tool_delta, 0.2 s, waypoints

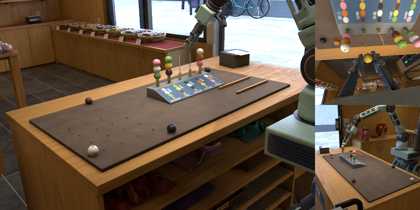R 125 269 1445, -47 81 34, -55 3 -83, 26. Base. Camera 468, -2 35 94, 100 5 0

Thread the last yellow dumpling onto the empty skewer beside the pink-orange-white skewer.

R513500498500500500494 B500500500
